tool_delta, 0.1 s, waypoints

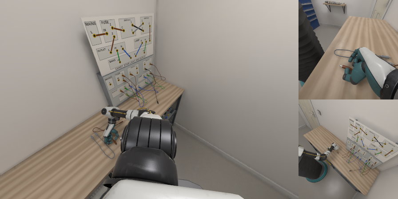R -260 732 326, 37 84 -39, -72 -1 -69, 11, tips 17 28 106, 17 66 108, 6 43 74, -10 41 66, -21 39 60. Base. Head -84 43. Camera 750, 0 68 73, 100 0 0

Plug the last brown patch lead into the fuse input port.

R500499500500499502501t499500500i500500500m500500500r500500499l500500500 B500501500 E501500
